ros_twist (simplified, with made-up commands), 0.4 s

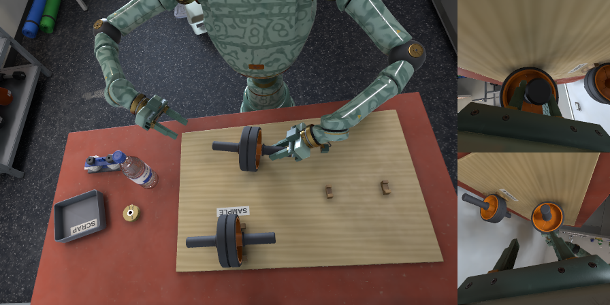R 498 -188 182, 29 86 -41, -91 11 -41, 62. L 504 109 76, 20 -80 -57, 95 1 32, 30. Base. Camera 876 172 937, -37 -22 -90, -17 97 -17

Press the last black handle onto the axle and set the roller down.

right_twist: {linear: {x: 0.000, y: 0.000, z: 0.000}, angular: {x: 0.00, y: 0.00, z: 0.00}}
right_gripper: {position: 0.062}
left_twist: {linear: {x: -0.001, y: 0.000, z: -0.002}, angular: {x: 0.00, y: 0.00, z: 0.00}}
left_gripper: {position: 0.062}
cmd_vel: {linear: {x: 0.000, y: 0.000}, angular: {z: 0.000}}
